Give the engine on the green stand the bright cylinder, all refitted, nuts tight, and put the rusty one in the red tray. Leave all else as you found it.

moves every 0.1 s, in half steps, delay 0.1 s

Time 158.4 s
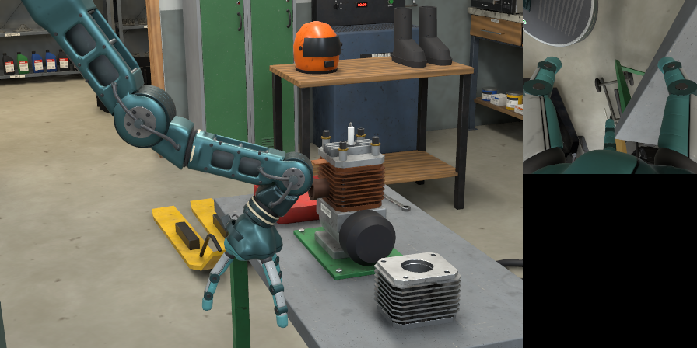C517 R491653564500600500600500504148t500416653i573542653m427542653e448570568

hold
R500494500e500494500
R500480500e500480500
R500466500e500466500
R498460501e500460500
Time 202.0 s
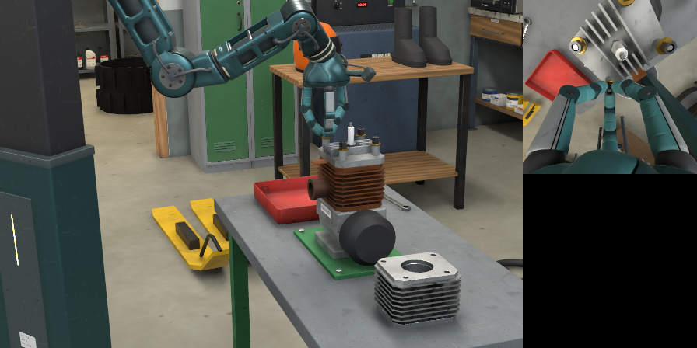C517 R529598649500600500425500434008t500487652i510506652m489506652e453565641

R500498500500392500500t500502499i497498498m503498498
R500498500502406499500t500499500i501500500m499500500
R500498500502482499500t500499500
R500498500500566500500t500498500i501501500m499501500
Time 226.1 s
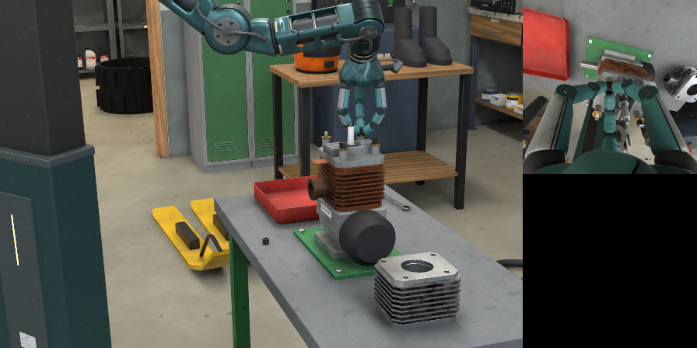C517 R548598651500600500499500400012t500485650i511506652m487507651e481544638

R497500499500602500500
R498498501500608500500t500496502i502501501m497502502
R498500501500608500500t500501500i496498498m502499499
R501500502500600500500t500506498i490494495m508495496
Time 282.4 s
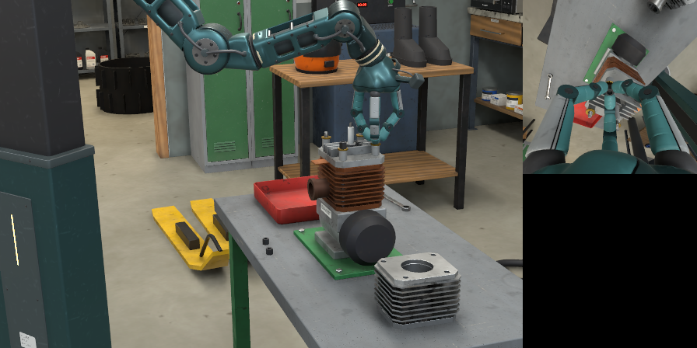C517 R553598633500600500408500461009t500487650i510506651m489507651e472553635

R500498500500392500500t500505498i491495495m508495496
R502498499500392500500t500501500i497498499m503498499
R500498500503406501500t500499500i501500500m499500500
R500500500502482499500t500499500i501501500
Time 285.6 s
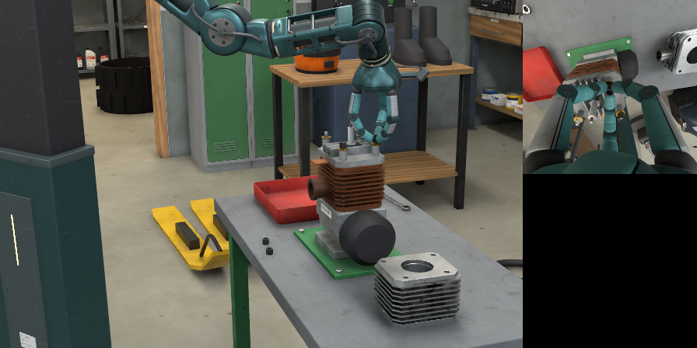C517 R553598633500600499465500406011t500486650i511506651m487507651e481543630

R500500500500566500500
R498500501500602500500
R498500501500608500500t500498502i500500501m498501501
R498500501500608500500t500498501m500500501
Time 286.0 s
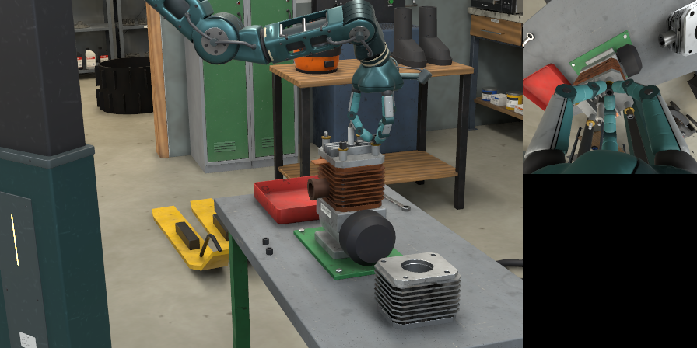C517 R553598633500600500428500431013t500485651i511507651m487508651e477547631

R501500502500600500500t500503499i494497497m506497497
R503500501499562498500t500508496i488493493m512493494
R501500502499516498500t500509496i487493492m513493493
R501498502500460500500m512493493
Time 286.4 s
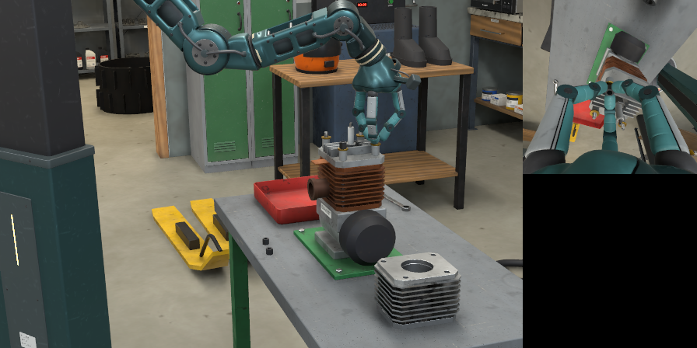C517 R553598633500600500402500482009t500487650i510506651m488507651e471553636

R500498500498414501500
R500498500500392500500
R502498499500390500500t500504498i491495495m508495496
R502498499500390500500t500501499i497498498m503498498
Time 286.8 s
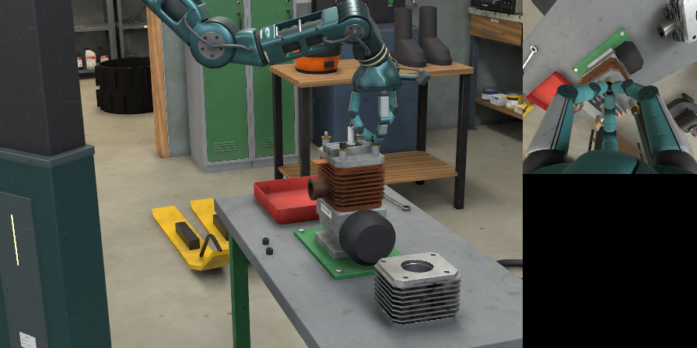C517 R553598633500600500431500427009t500487650i510506651m489507651e475549632

R500498500502406499500t500499500i501500500m499500500
R500498500502482499500t500499500i501501500
R500500500500564500500
R498500501500602500500
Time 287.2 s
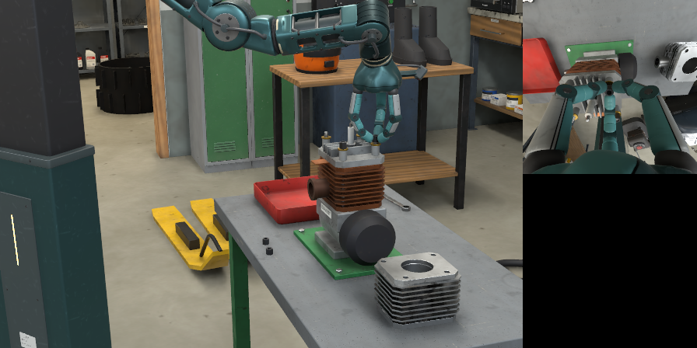C517 R553598633500600500461500408012t500486650i511507651m487508651e482541629

R498500501500610500500t500496502i500500501m498501501
R498500501500610500500i501500501
R501500502500600500500t500501499i497498498m504498498
R503500501500562500500t500508497i490494495m510494495
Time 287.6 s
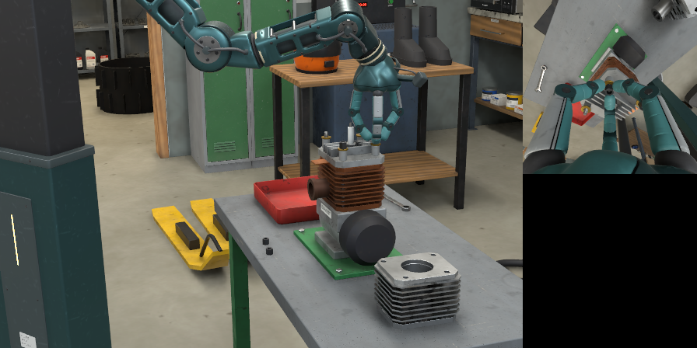C517 R553598633500600500406500465016t500482652i512507652m485508652e473551634

Rt500511495i487492492m514492492
hold
hold
R501500502500454500500t500504499i490495495m510494495
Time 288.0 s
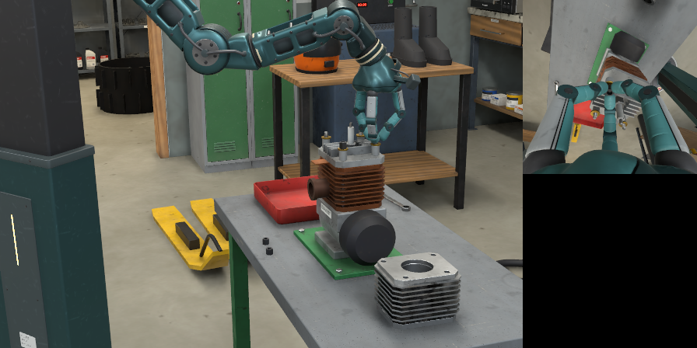C517 R553598633500600500401500483009t500488650i510506651m488507651e471553636

R501500502500408500500t500502499i493496496m508496496
R500500500500392500500t500503499i492495496m508495496
R500500500500392500500i493496496m507496496
R500500500502392499500t500501500i498499499m502499499
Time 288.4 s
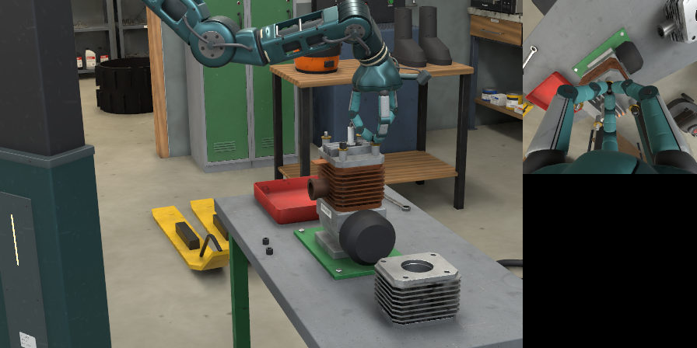C517 R553598633500600499432499427009t500487650i510506651m488507651e475549632

R500500500502406499500t500499500i501500500m499500500
R500500500500482500500i501501500
R500500500500564500500m499500500
R498500501500602500500
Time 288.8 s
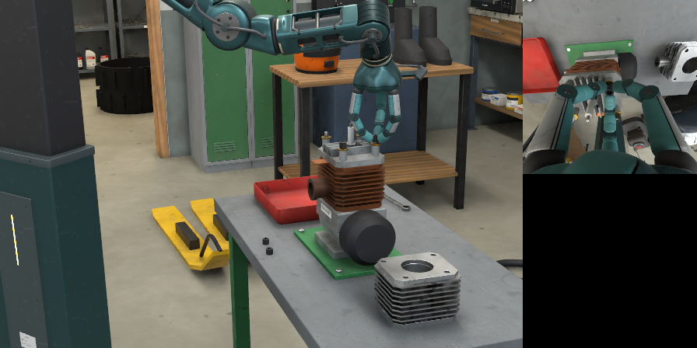C517 R553598633500600500461500408012t500486651i511507651m487508651e483540629

R498498501500610500500t500496502i500500501m498501501
R500500500500610500500t500497502i501501501m499501501
R501500502500600500500t500503499i495497498m505497498
R501500502499562498500t500509496i489493494m512493494
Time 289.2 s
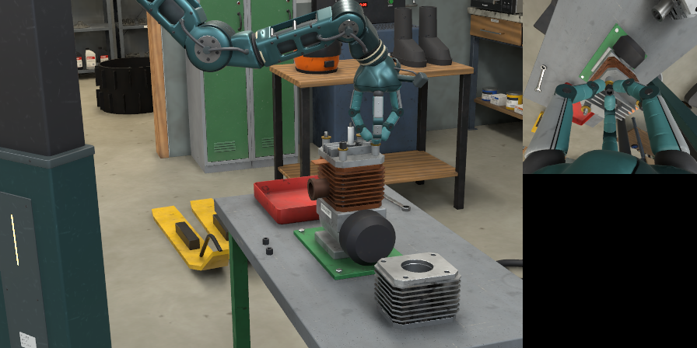C517 R553598633499600500406500465016t500483652i512507652m485508652e473551634

R501500502499516498500t500511495i486492492m514492493
R500498500500458500500m512493493
R500498500500412500500
R500500500500394500500
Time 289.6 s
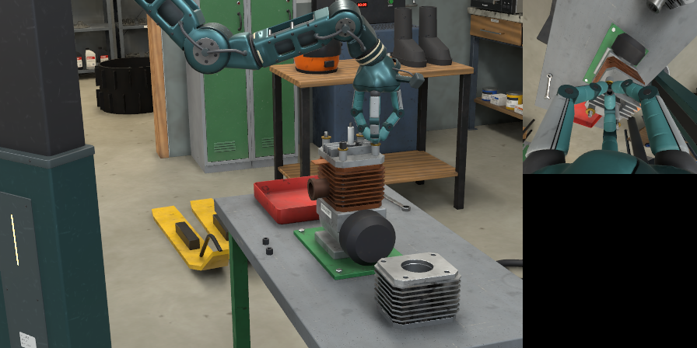C517 R553598633500600500408500461008t500488651i510506651m489507651e472552635

R500498500500392500500t500505497i491495494m509495495
R500498500500392500500t500502499i497498498m503498498
R500498500502406499500t500499500i501500500m499500500
R500498500502482499500t500499500m499501500
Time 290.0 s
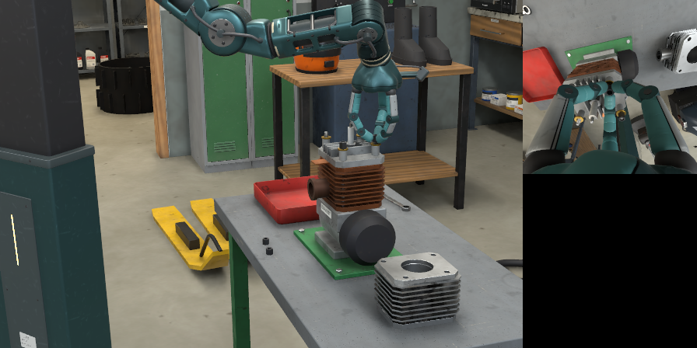C517 R553598633500600499465499406010t500487651i511506651m488507651e480543630

R502500499500564500500t500498500i501501500
R497500499500602500500t500499500
R498498501500610500500t500497502i500500501m498501501
R499500503500608500500t500497501i498499501
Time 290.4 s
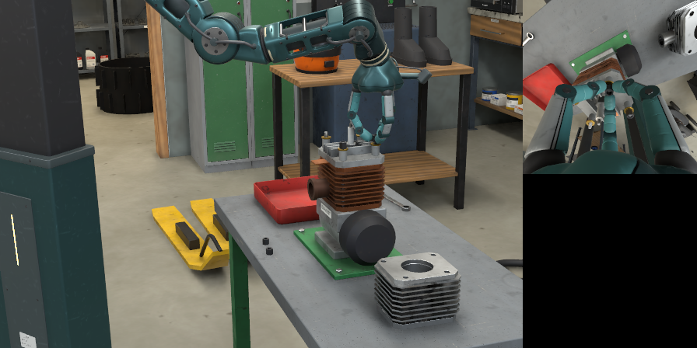C517 R553598633500600500428500431014t500484651i512507651m486508651e477547631

R501500502500600500500t500498501i497498501
R501500502499562498500t500501500i499500499m501500500
R501500502499516498500t500506498i494497496m506496497
R498502501500458500500t500510496i489494493m512493494
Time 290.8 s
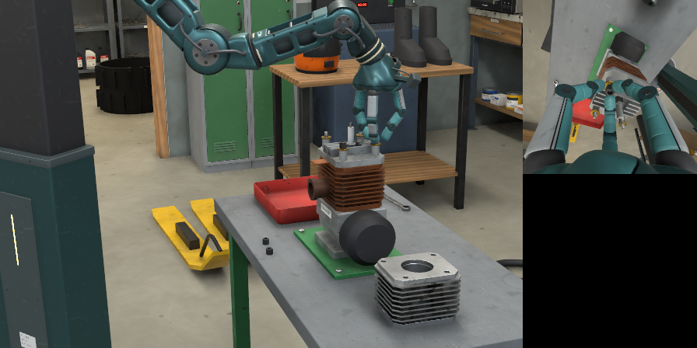C517 R553597633500600500402500482015t500483652i512507653m486508652e471553636

R500500500501414502500t500510495i486492491m513492492
R500498500500396500500m511494494
R500498500500390500500t500505497i490494494m508495495
R502498499500390500500t500502500i497498499m503498499
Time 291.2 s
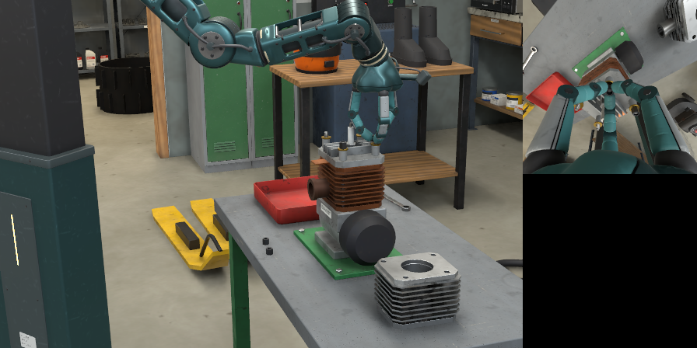C517 R553598633500600499431499427008t500487650i510506651m489506650e475549632

R500498500502406499500t500499500i501500500m499500500
R500498500502482499500t500498500i501501500m499501500
R502500499500564500500i501501500
R500500500500604500500
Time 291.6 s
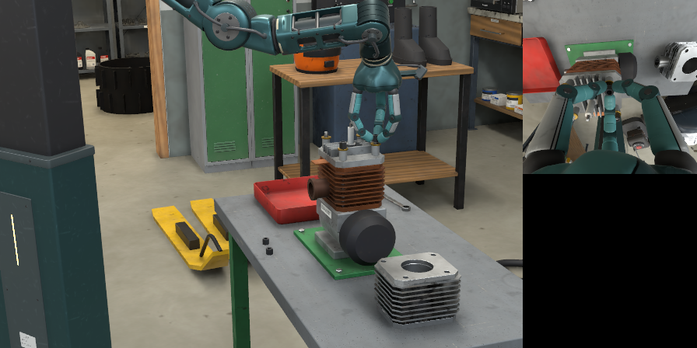C517 R553598633500600500461500408012t500485651i511507652m487508651e483540629

R498498501500610500500t500499502i499500501m497501502
R498500501500608500500t500497502i497498501
R501500502500600500500m498501501
R501500502499564498500t500501500i499499499m501499500
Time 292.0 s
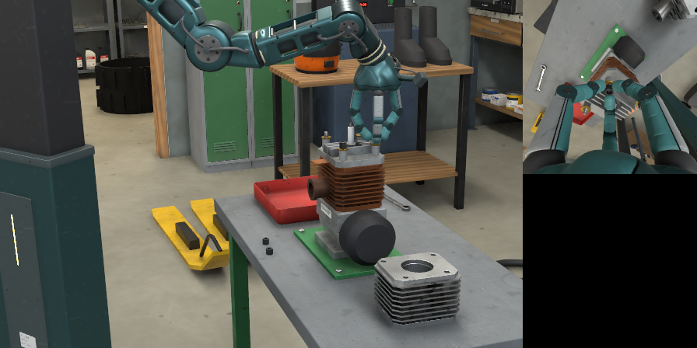C517 R553597633499600500406500465015t500483653i511506653m484509653e473551634

R501500502499516498500t500506498i494496496m507496497
R499502503500458500500t500510495i488493492m512493493
R498500501500412500500t500511495i485491491m514492492
R500498500500394500500t500508496i485491491
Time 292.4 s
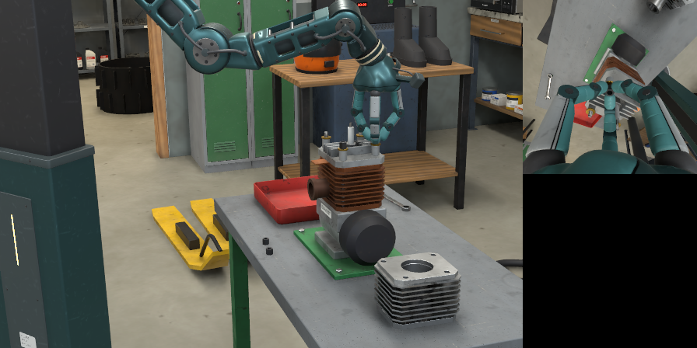C517 R553598633500600500408500461009t500488651i510506652m488507651e472552635

R500498500500392500500t500506497i489494493m509495495
R500498500500390500500t500502499i496498498m503498499
R500498500500406500500t500499500i501500500m499500500
R500498500502482499500t500498500i501501500m499501500
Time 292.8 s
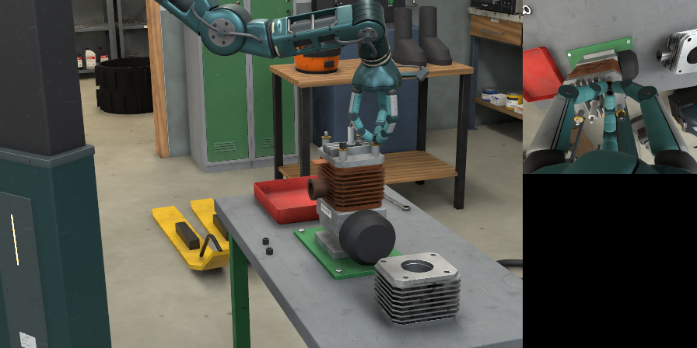C517 R553598633500600500465500406010t500487651i510506652m488507651e481543630

R499500498500564500500t500498500i502501500m498501500
R497500499500602500500
R498498501500610500500t500497501i498499500m500500501
R498500501500610500500i496498500m502499501
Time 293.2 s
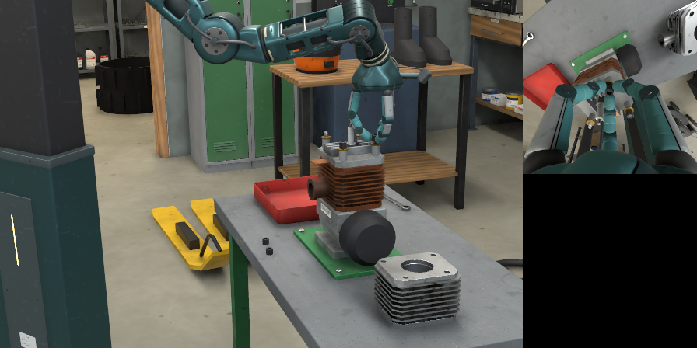C517 R553597633500600500428500431014t500484651i512507652m486508651e477547631

R501500502500600500500t500498501
R504498502499562498500i501500500m504498500
R502498503499518498500m504497500
R499500503500472500500t500503499i493496497m505497497
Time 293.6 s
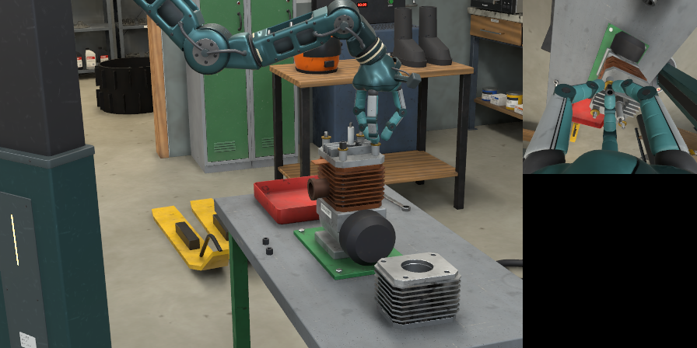C517 R553597633500600500402500482015t500482652i512507653m487508653e471553636

R500500500500436500500t500508496i486492493m510494493
R501500497500424500500t500511495i482490490m514492491
R502498499500422500500i483490490
R503498501500422500500i484491490
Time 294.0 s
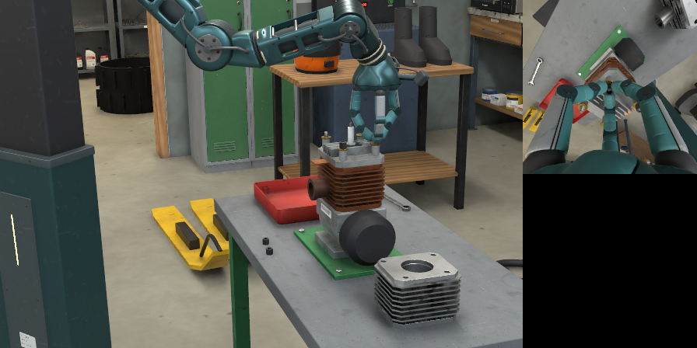C517 R553597633500600500419500441008t500487650i510506653m489506652e474551633

R503498501500426500500
R501494502502440499500t500506497m514492491
R501492502502456499500
R500494500500478500500
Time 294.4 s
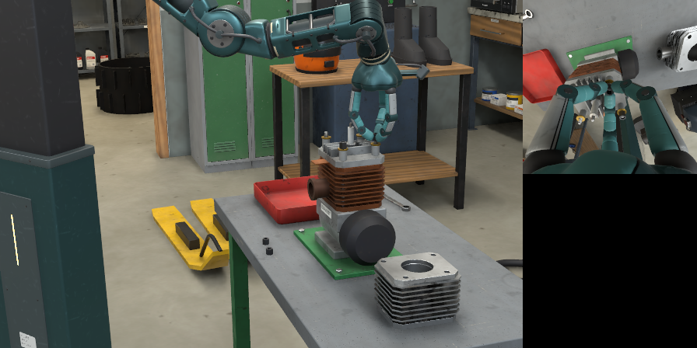C517 R553597633500600500458500409008t500487650i510506653m489506651e480544630

R500494500
hold
hold
hold
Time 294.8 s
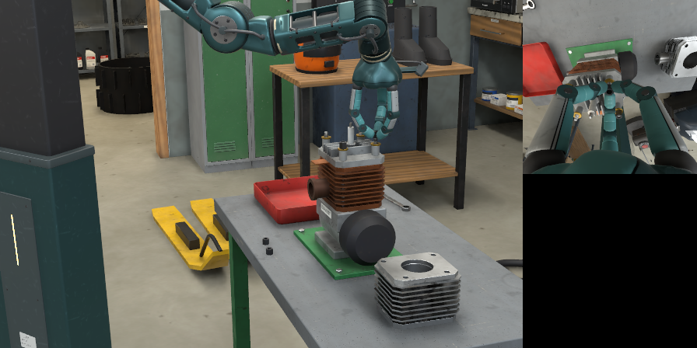C517 R553596633500600500463500407008t500487650i510506653m489506651e482542629

hold
R499486498
R492472498501500502500
R471472494503506505500
R445480488504512507500
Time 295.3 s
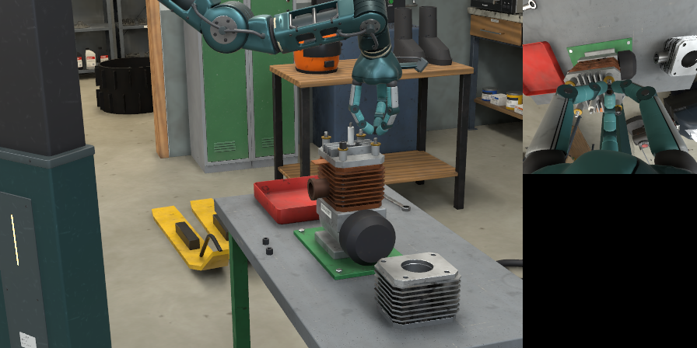C517 R552593633500600500463500407008t500487650i510506653m489506651e481542629

R419492485503516510500
R403506480504518511500
R401526481503516510500
R408546482502516508500
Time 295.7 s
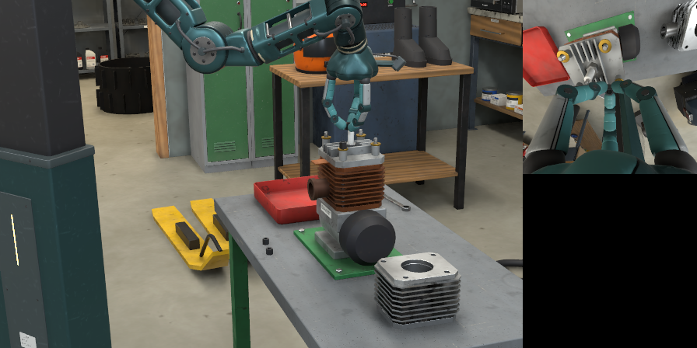C517 R536591630494600504453500412008t500487650i510506653m489506651e470553628

R418564483500514504500
R427574482499512503500
R433580484500512500500i484492490m513493492
R440586484499510498500i484492490
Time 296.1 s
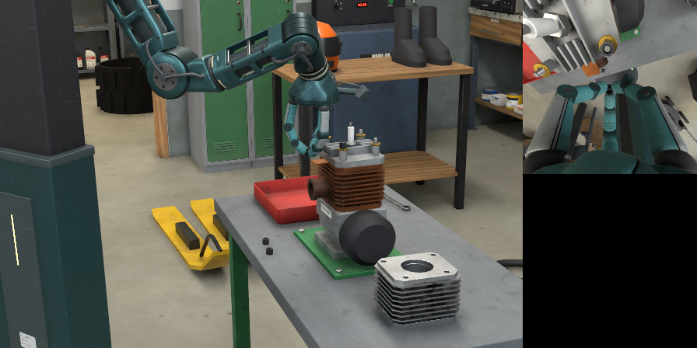C517 R517604626491599505444500417008t500487650i510506653m489506651e453564629

R448592486496510498500i484492490
R457596490498510497500i484492490
R465602495497508495500i484492490
R474602499494506494500i484492490
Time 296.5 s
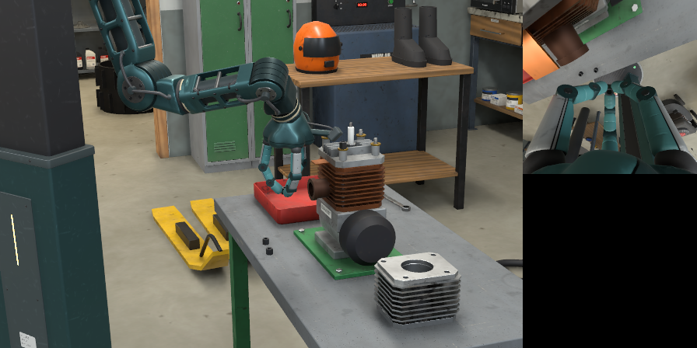C517 R506624623493600505437500422008t500487650i510506652m489506651e438570633

R480604502494504494500i484492490
R486600504496504493500i484492490
R489584504496504493500i483493490
R492566502495502496500i483493490
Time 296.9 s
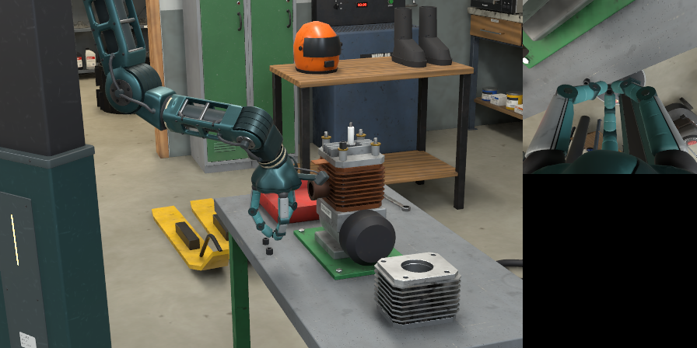C517 R501647623498600502434500425008t500487650i510506652m489506651e433571635

R497548502i483493490
R501532502499500498500t500505498i487494493m510495494
R500518500t500502499i496498498m504498498
Rt500499500i501500500m499500500
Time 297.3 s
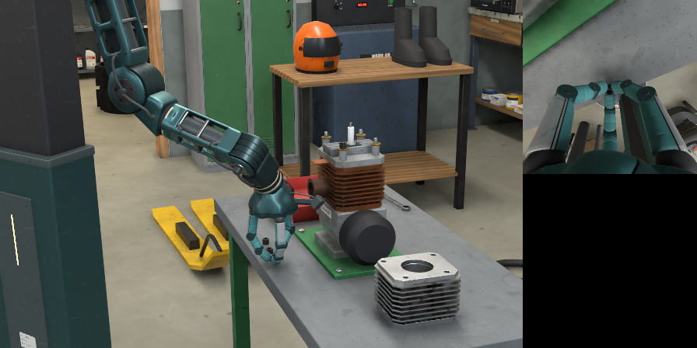C517 R500658623500600500433500426008t500487650i510506652m489506651e435571634

Rt500499500
Rt500498500i501501500m499501500
Rt500497500i502501500m498501500
Rt500496500i504502500m497502500
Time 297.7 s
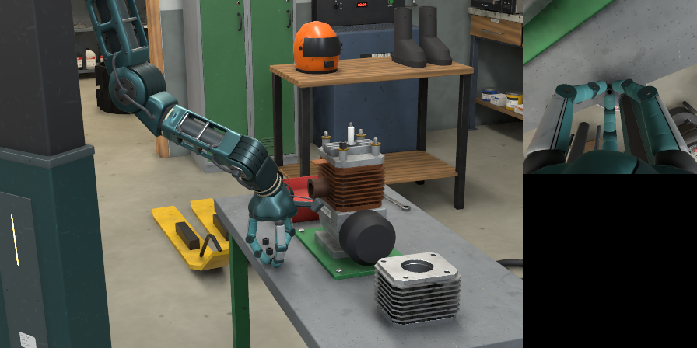C517 R500659623500600500433500426012t500485651i512507653m487507652e435571634

Ri505503499m496502500
Rt500498501i506503499m496502500
Rt500498502i504502500
hold
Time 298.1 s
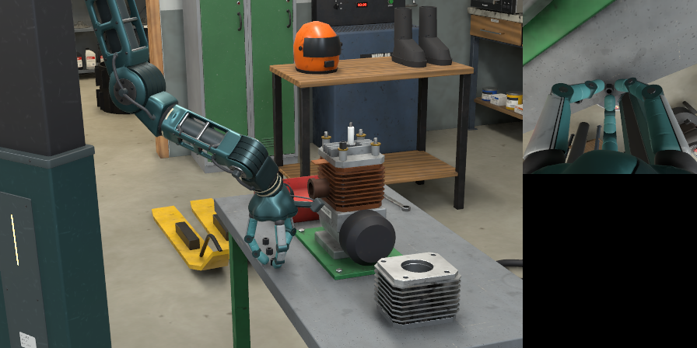C517 R500659623500600500433500426021t500481651i516509652m484509652e435571634

Rt500499501m499501501
Rt500499500
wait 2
R500480500
R502458499502500499500
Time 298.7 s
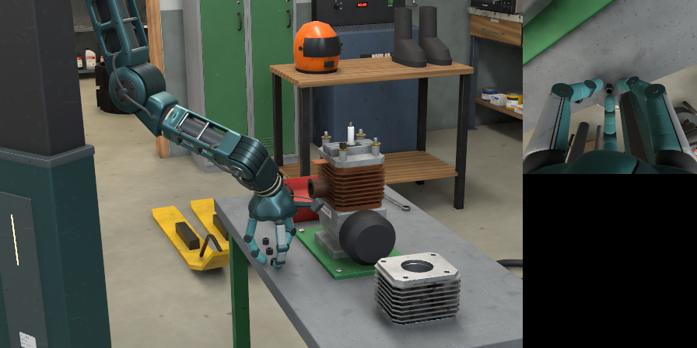C517 R500658623500600500433500426026t500479652i518511652m482511653e435571634

R503436498503498501500
R507418496505496501500
R510408497505496501500
R511404496505496501500t500502500i499499500m502499500
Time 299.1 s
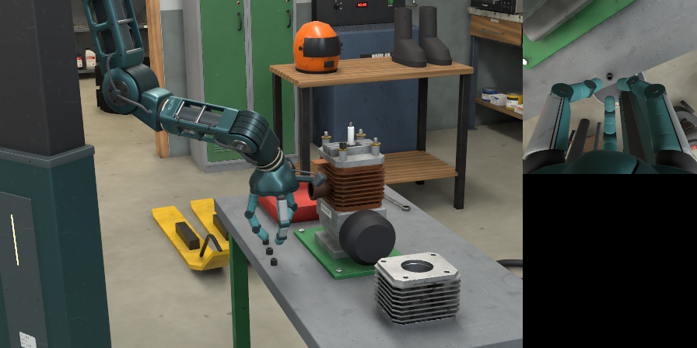C517 R501643623500600503435502424026t500479652i518511653m482511653e432571635

R515402498t500503499i495497498m505497498
R521402500503498501500t500501500i499499500m501499500
R527404503503498501500
R535406505504498502500
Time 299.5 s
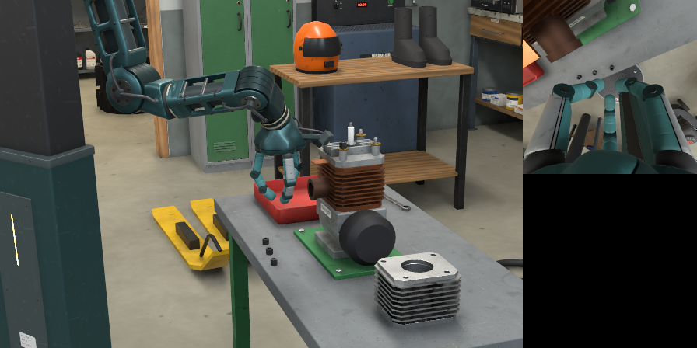C517 R505621623500600505436504423021t500481652i516509652m484509652e433571634

R546412508
R554418510499502503500
R564424511498504501500
R571432514497504499500
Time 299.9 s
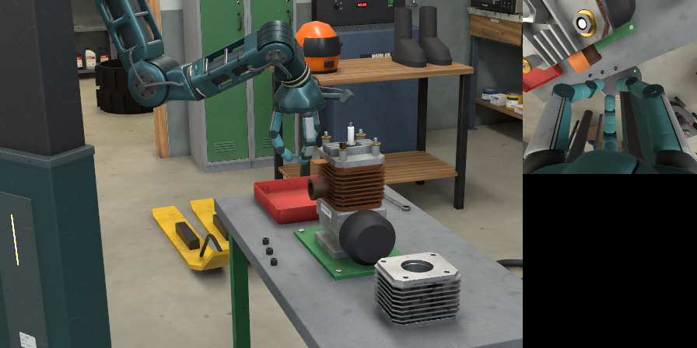C517 R516602624499600506436503423022t500480652i517510652m483510653e445567631

R576450511495506499500
R577470506495508499500
R563496500495508499500
R540516497495504499500
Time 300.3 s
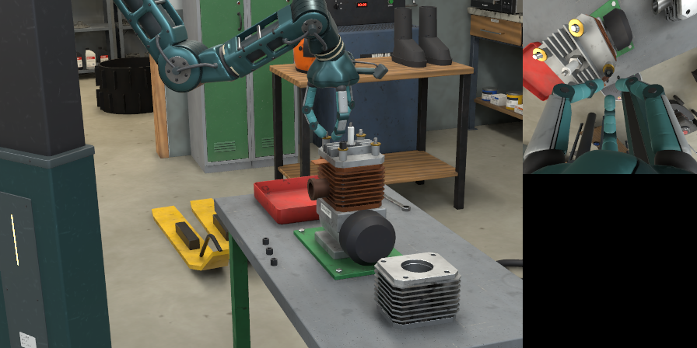C517 R532593626499600502432501426022t500480652i517510652m483510653e460560629

R519528496496502498500
R503528498
R498518501
hold
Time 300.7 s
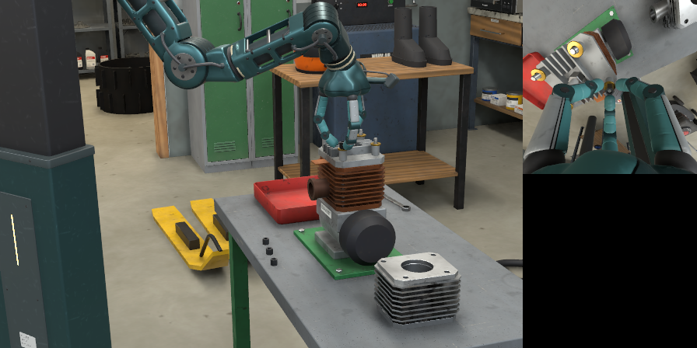C517 R536598626500600500431500428022t500480652i517510652m483510653e463558630

hold
Rt500502500i498499500m503498500
Rt500505500i496498500m505497500
Ri496498500
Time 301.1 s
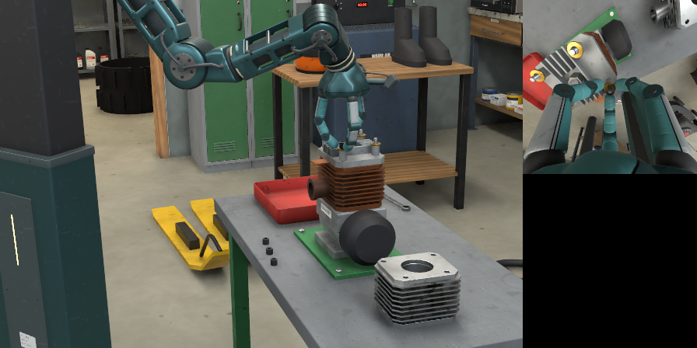C517 R536599626500600500431500428020t500481652i516509652m485509653e462559630

Rt500505500i496497500m505497500
Rt500505500i496497500m500500499
R500500500t500505500i495497500m500500499
Rt500501500i499499500m503498499
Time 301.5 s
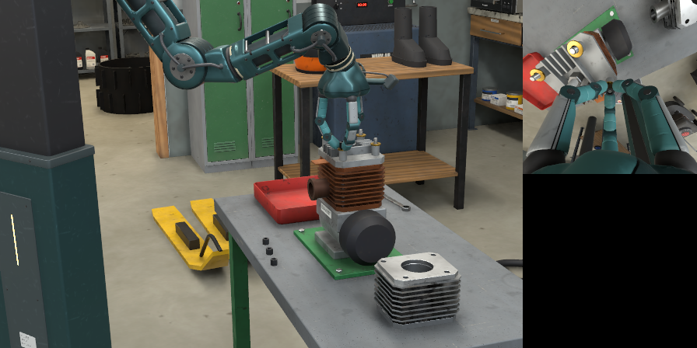C517 R536598626500600500431500428011t500487653i512507653m487508653e462559630

Rt500504497i494496496m510494496
Rt500508495i489494493m514492493
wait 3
R500500500500498500500
R500500500500480500500i489494493
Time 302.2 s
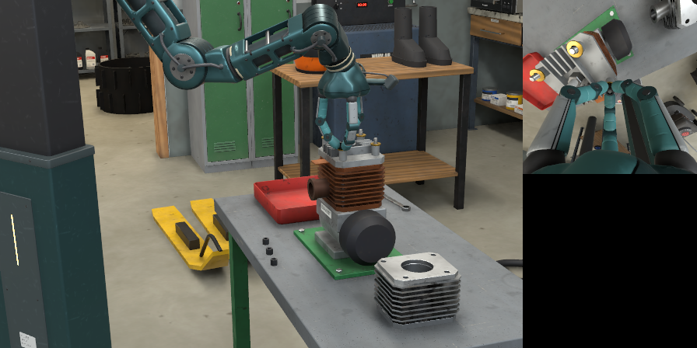C517 R536599626500600500431500428008t500488652i510506652m489507653e462559630

R500498500500460500500
R500500500500452500500t500508496
R500500500500452500500t500506497i491495495m509494495
R500498500500452500500t500502499i497498499m503498499
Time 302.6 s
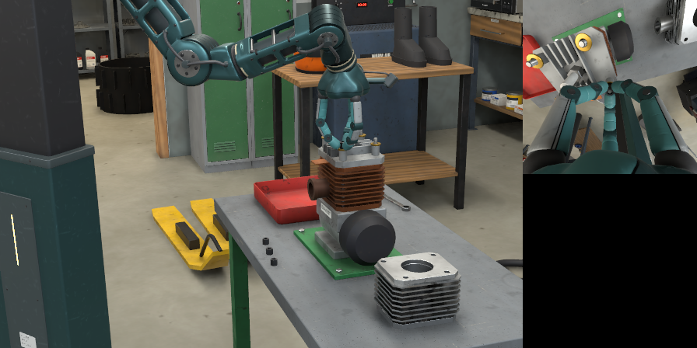C517 R536599626500600500451500413008t500488652i510506652m489507653e465556628

R500498500500462500500t500499500i501500500m499500500
R499500498500518500500t500499500i501501500
R499500498501576502500t500498500i502501500m499501500
R498500501500604500500t500498500i502501500m498501500
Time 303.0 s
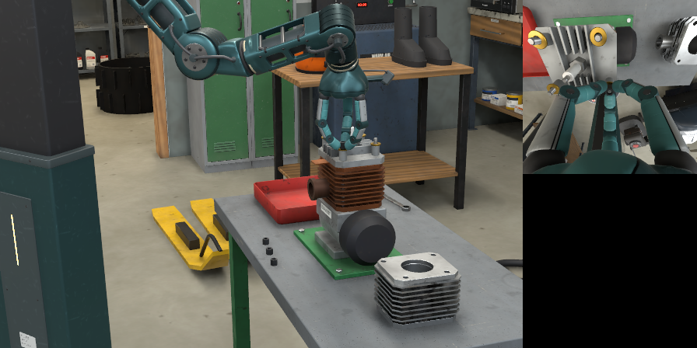C517 R536599626500600500465500406012t500486652i511507652m487508653e468555627

R498500501500610500500t500501500i497498500m501499499
R498500501500608500500t500501500i495497500
R501500502499600498500
R502500503499562498500t500503499i497498498m504498498
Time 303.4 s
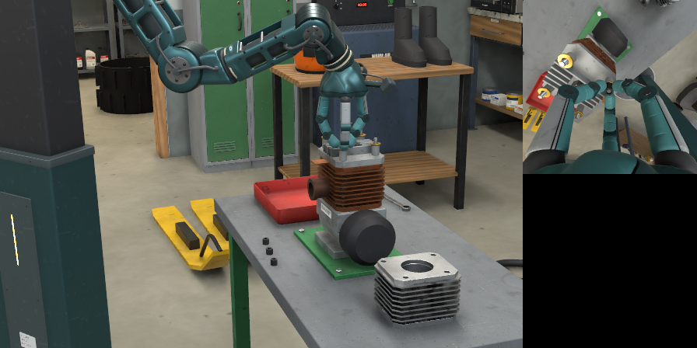C517 R536598625499600500408499460012t500485653i511506653m487508653e459561632

R501500502500514500500t500508497i491495494m510494495
R499502503500458500500t500511494i486492490m515491491
R501500502500414500500t500509496i487493492m513493493
R500500500500394500500t500506497i490494494m510494495
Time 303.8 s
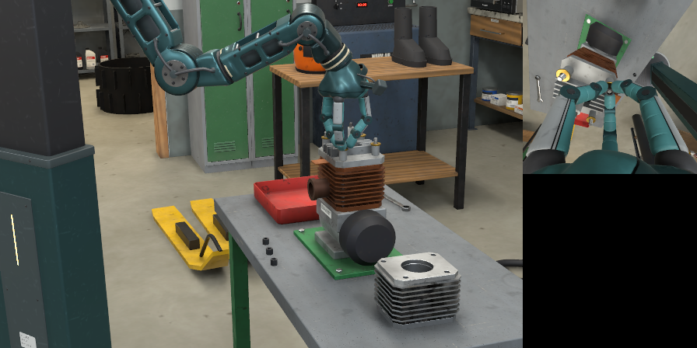C517 R536599626500600500404500473008t500488652i510506652m488507652e458562634

R500500500500390500500t500505497i492495495m508496496
R500500500500392500500t500502499i497498499m503498499
R500498500503406501500t500500499i501500500m500500499
R500498500503482501500t500499500m499501500
